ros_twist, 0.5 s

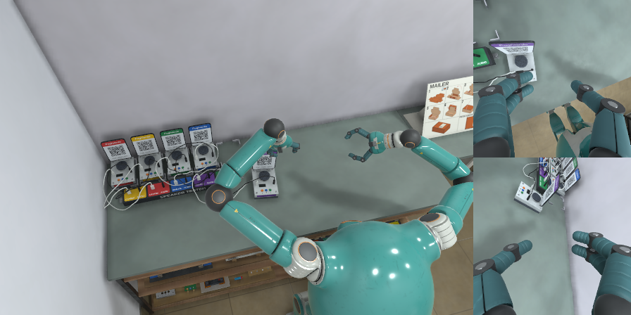R 497 -134 286, 45 70 -55, 76 1 64, 59, tips 0 -39 137, 12 38 138, -12 38 138. L 507 150 318, 22 -33 -92, -29 -92 26, 60, tips 0 39 145, 12 -38 147, -12 -38 147. Base. Camera -256 503 1388, 58 -12 -80, -21 -98 -1

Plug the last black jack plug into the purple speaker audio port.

right_twist: {linear: {x: 0.001, y: -0.019, z: 0.018}, angular: {x: 0.00, y: 0.02, z: -0.02}}
right_gripper: {position: 0.059}
right_thumb: {thumb_x: 0.000, thumb_y: 0.000, thumb_z: 0.000}
right_index: {index_x: 0.000, index_y: 0.000, index_z: 0.000}
right_middle: {middle_x: 0.000, middle_y: 0.000, middle_z: 0.000}
left_twist: {linear: {x: -0.057, y: 0.046, z: 0.070}, angular: {x: -0.57, y: 0.25, z: 0.41}}
left_gripper: {position: 0.060}
left_thumb: {thumb_x: 0.000, thumb_y: 0.000, thumb_z: 0.000}
left_index: {index_x: 0.000, index_y: 0.000, index_z: 0.000}
left_middle: {middle_x: 0.000, middle_y: 0.000, middle_z: 0.000}
cmd_vel: {linear: {x: 0.000, y: 0.000}, angular: {z: 0.000}}
